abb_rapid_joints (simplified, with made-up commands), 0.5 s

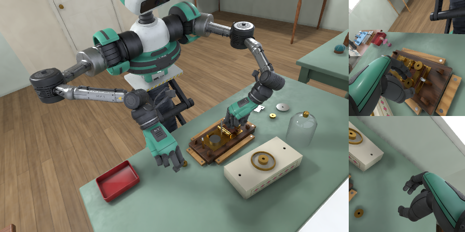R joints 113 64 -105 105 68 -59 49, 577 -270 149, 0 -1 -100, 100 0 0, 38, tips 15 20 124, 23 74 125, 6 73 125, -10 40 66, -21 39 59. L joints 91 22 -89 58 122 -83 -91, 544 56 66, 0 0 -100, 54 84 0, 27, tips 15 -26 124, 23 -67 126, 7 -68 125, -10 -40 66, -22 -39 60. Torso joints 220. Base. Camera 966 -426 674, -68 35 -64, 56 81 -16
T_ROB_R: MoveAbsJ [112.9,64.3,-105.3,105.4,68.1,-59.5,48.7], v10, fine, tool0;
T_ROB_R: g_MoveTo 38.2;
T_ROB_R: Set_thumb [14.7,20.1,124.1];
T_ROB_R: Set_index [23.3,73.7,125.1];
T_ROB_R: Set_middle [5.8,72.8,125.2];
T_ROB_R: Set_ring [-9.8,40.4,65.8];
T_ROB_R: Set_little [-21.1,39.1,59.3];
T_ROB_L: MoveAbsJ [90.9,22.2,-89.3,58.1,122.4,-83.3,-90.7], v10, fine, tool0;
T_ROB_L: g_MoveTo 26.6;
T_ROB_L: Set_thumb [15.0,-25.8,124.4];
T_ROB_L: Set_index [23.3,-67.1,125.5];
T_ROB_L: Set_middle [6.6,-67.7,124.9];
T_ROB_L: Set_ring [-9.9,-40.1,65.8];
T_ROB_L: Set_little [-21.5,-38.9,59.6];
Set_torso [219.6];
Set_base [0.0,0.0,0.0];

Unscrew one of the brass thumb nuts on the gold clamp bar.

T_ROB_R: MoveAbsJ [113.0,64.3,-105.2,105.4,68.2,-59.5,48.6], v10, fine, tool0;
T_ROB_R: Set_thumb [14.8,20.2,124.2];
T_ROB_R: Set_index [23.2,74.0,125.1];
T_ROB_R: Set_ring [-9.8,40.4,65.7];
T_ROB_R: Set_little [-20.8,39.2,59.3];
T_ROB_L: MoveAbsJ [91.6,15.0,-90.2,47.5,122.2,-93.4,-104.7], v100, fine, tool0;
T_ROB_L: g_MoveTo 26.8;
T_ROB_L: Set_thumb [14.9,-26.1,124.4];
T_ROB_L: Set_ring [-10.0,-40.1,65.5];
T_ROB_L: Set_little [-21.3,-38.9,59.6];
Set_base [0.0,-0.1,0.0];
